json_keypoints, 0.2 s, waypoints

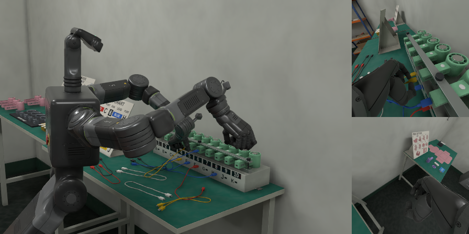R 473 -430 323, 14 25 -96, 65 -75 -10, 11, tips 17 29 107, 17 66 108, 6 43 74, -10 40 65, -21 39 60. L 539 235 98, 42 19 -89, 35 -93 -3, 2, tips 18 -34 106, 18 -58 108, 7 -45 65, -10 -42 58, -22 -41 53. Base. Camera -180 -1666 776, 32 91 -25, 94 -33 1
{"right": {"points": [455.8, -460.1, 438.1, 463.0, -418.2, 324.8, 483.0, -441.3, 321.7], "thumb": [17.1, 28.7, 106.5], "index": [17.4, 65.6, 107.9], "middle": [6.0, 43.3, 73.9], "ring": [-9.6, 40.2, 65.4], "little": [-20.9, 38.8, 59.6]}, "left": {"points": [489.5, 212.9, 204.7, 543.4, 224.9, 97.6, 535.5, 245.7, 98.2], "thumb": [18.2, -34.0, 106.0], "index": [18.4, -57.8, 107.5], "middle": [6.7, -44.7, 65.1], "ring": [-9.9, -42.2, 58.4], "little": [-21.6, -41.1, 52.9]}, "base": [0.0, 0.0, 0.000]}

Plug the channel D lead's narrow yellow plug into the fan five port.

{"right": {"points": [455.5, -459.7, 438.2, 462.8, -417.9, 324.9, 482.6, -441.2, 321.8], "thumb": [17.2, 28.5, 105.9], "index": [17.2, 65.3, 107.8], "middle": [5.9, 43.7, 73.6], "ring": [-9.6, 40.2, 65.0], "little": [-20.6, 38.8, 59.6]}, "left": {"points": [498.4, 217.0, 209.8, 544.9, 229.3, 99.4, 537.5, 248.2, 100.2], "thumb": [18.2, -36.0, 105.0], "index": [18.4, -54.7, 105.7], "middle": [5.8, -44.7, 65.0], "ring": [-10.2, -42.5, 57.9], "little": [-21.3, -41.1, 53.1]}, "base": [-0.5, 0.2, -0.001]}
